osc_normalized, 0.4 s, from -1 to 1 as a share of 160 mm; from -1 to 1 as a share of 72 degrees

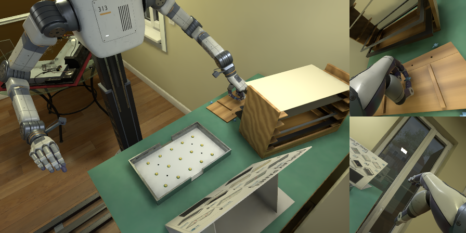R 418 -420 172, 82 7 -57, 57 5 82, 96, tips 15 -12 123, 21 106 124, 4 106 125, -13 107 122, -28 104 102. L 449 429 29, -1 0 -100, -98 -22 1, 1, tips 17 -34 106, 19 -57 108, 6 -44 65, -10 -41 58, -22 -41 52. Base. Camera 993 -363 763, -60 43 -68, 62 79 -5

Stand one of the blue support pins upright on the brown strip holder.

[0.000, 0.000, 0.000, 0.000, 0.000, 0.000, -1.00, 0.000, 0.000, 0.000, 0.000, 0.000, 0.000, 0.000, 0.000, 0.000, 0.000, 0.000, 0.000, 0.000, 0.000, 0.000, 0.033, 0.084, -0.112, -0.001, -0.006, 0.008, 0.99, 0.000, 0.000, 0.000, 0.000, 0.000, 0.000, 0.000, 0.000, 0.000, 0.000, 0.000, 0.000, 0.000, 0.000, 0.000, 0.000, 0.000, 0.000]
